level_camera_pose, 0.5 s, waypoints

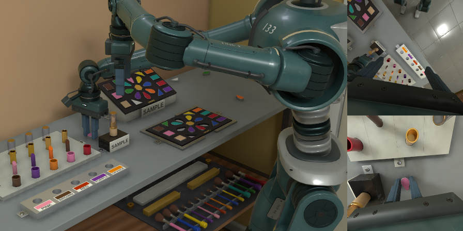R -236 816 1615, 0 100 -1, -84 0 54, 23. L -113 547 1388, 0 100 0, -6 0 -100, 110. Base. Camera 1672, 1 42 91, 100 -3 0
R441704654500600499416500554023 L472637597500600500494500400110 B500500500

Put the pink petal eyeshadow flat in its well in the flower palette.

R442699654500600499417500556020
